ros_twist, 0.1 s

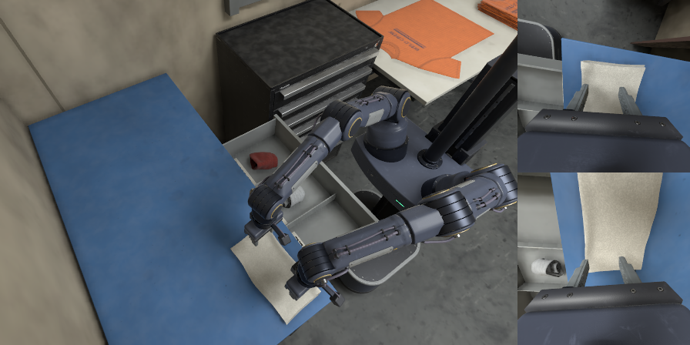R 669 -94 928, -1 0 -100, 99 14 -1, 56. L 665 94 926, 0 0 -100, 100 8 0, 56. Base. Camera 905 190 1836, -33 -45 -83, -83 56 2

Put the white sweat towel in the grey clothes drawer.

right_twist: {linear: {x: 0.013, y: 0.010, z: -0.004}, angular: {x: 0.00, y: -0.03, z: -0.09}}
right_gripper: {position: 0.056}
left_twist: {linear: {x: 0.000, y: 0.000, z: 0.000}, angular: {x: 0.00, y: 0.00, z: 0.00}}
left_gripper: {position: 0.056}
cmd_vel: {linear: {x: 0.000, y: 0.000}, angular: {z: 0.00}}
